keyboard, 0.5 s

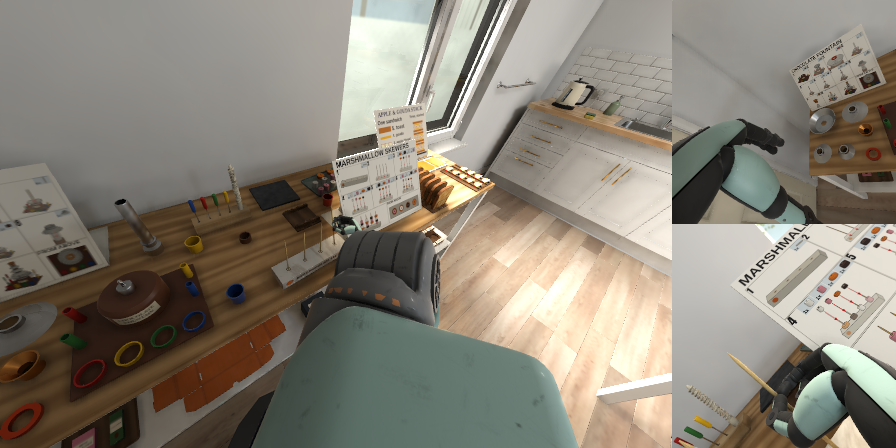R 33 500 526, -99 -3 12, 11 7 99, 0, tips 14 32 90, 16 43 92, 5 37 56. L -398 99 -112, 0 100 0, 95 0 -30, 81, tips 13 10 103, 18 -89 104, 3 -90 105. Base. Head -73 42. Camera 618, 7 69 72, 100 -10 0

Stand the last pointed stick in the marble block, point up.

R> d2 f3 s3
